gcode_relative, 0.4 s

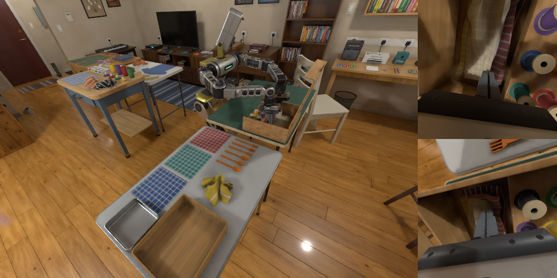R 590 -225 75, 22 1 -98, -98 -6 -21, 2. L 579 -54 73, 21 -14 -97, -98 -6 -21, 2. Base. Camera 899 -1179 728, -52 57 -63, 78 63 -7

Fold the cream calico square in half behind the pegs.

T1 G91 G1 X-1.6 Y0.0 Z-0.3 A0.0 B0.4 C0.0 S5.0
T2 G91 G1 X-0.8 Y-0.3 Z-0.2 A0.0 B0.4 C0.0 S4.2
